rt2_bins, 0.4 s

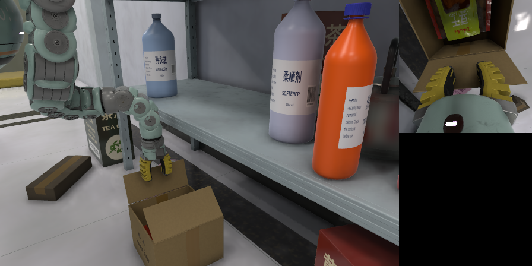R 412 160 230, 3 2 -100, -91 -42 -3, 41. Camera 471 -644 651, 9 93 -34, 99 -11 -3

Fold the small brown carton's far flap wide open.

0 117 152 91 128 128 128 139
